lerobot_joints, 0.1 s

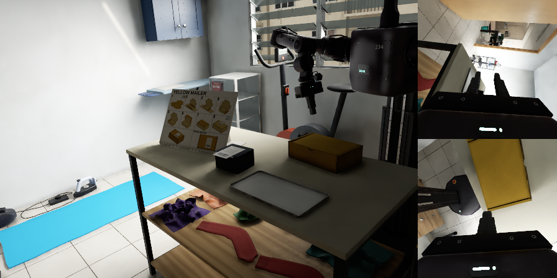R joints 109 40 -102 121 -71 19 86, 380 -70 973, -8 21 -97, 100 -3 -9, 0. L joints -1 66 11 66 -42 38 132, 580 556 974, 87 -44 -21, 19 -9 98, 30. Torso joints 700. Base. Camera 1298 977 1337, -36 -88 -32, -91 40 -9
{"right_j1.pos": 109.4, "right_j2.pos": 40.0, "right_j3.pos": -101.5, "right_j4.pos": 121.2, "right_j5.pos": -71.3, "right_j6.pos": 19.2, "right_j7.pos": 86.1, "right_grip.pos": 0, "left_j1.pos": -0.7, "left_j2.pos": 65.6, "left_j3.pos": 11.1, "left_j4.pos": 66.3, "left_j5.pos": -41.6, "left_j6.pos": 37.6, "left_j7.pos": 132.2, "left_grip.pos": 27, "t1.pos": 700.0, "forward.pos": 0.0, "left.pos": 0.0, "turn_left.pos": 0.0}

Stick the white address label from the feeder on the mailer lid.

{"right_j1.pos": 109.4, "right_j2.pos": 40.0, "right_j3.pos": -101.5, "right_j4.pos": 121.2, "right_j5.pos": -71.3, "right_j6.pos": 19.2, "right_j7.pos": 86.1, "right_grip.pos": 0, "left_j1.pos": -0.6, "left_j2.pos": 65.6, "left_j3.pos": 11.1, "left_j4.pos": 66.2, "left_j5.pos": -41.6, "left_j6.pos": 37.7, "left_j7.pos": 132.2, "left_grip.pos": 27, "t1.pos": 700.0, "forward.pos": -1.1, "left.pos": 1.0, "turn_left.pos": -4.9}
